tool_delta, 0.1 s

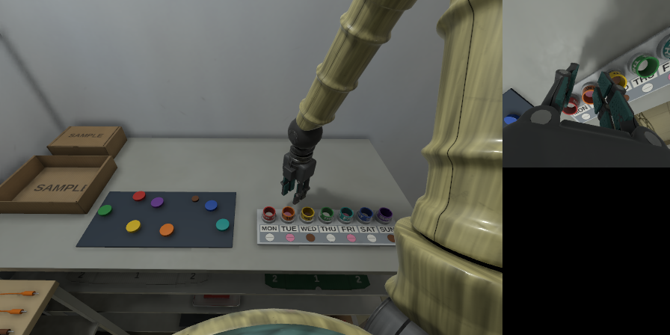R 138 556 492, 0 100 0, 64 0 -77, 37. Base. Head -24 42. Camera 639, 0 67 74, 100 0 0

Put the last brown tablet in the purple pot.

R461461499501499500500 B500500500 E501500
